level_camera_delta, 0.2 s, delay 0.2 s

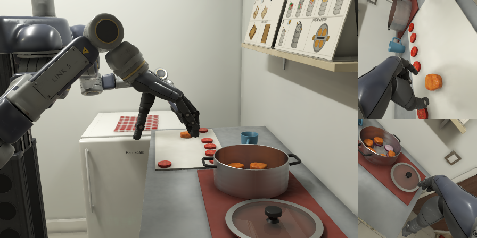R -35 219 739, 0 100 0, 98 0 22, 96, tips 15 -12 123, 21 106 124, 4 106 125, -13 107 122, -28 104 102. L 20 418 1547, 39 91 16, -38 0 92, 40, tips 15 -9 124, 15 -84 125, 6 -43 74, -10 -40 66, -22 -39 59. Base. Camera 490, -1 25 97, 100 2 0

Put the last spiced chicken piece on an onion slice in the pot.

R500500500500500500500t500500500 L503514493500519500497t500498500i500502500m500500501r500501500l501500500 B500500500
